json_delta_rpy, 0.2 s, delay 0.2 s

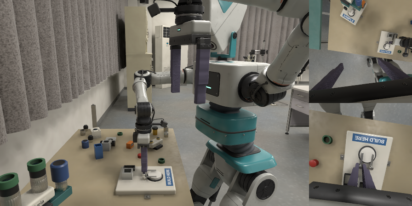R 429 11 796, 0 0 -100, 30 95 0, 13. L 400 331 1180, 0 0 -100, 0 -100 0, 128. Base. Camera 641 820 1284, -30 -93 -24, -95 30 0

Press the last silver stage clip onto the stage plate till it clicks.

{"right": {"position": {"x": 0.0, "y": 0.1, "z": -4.9}, "grip": 0.00}}
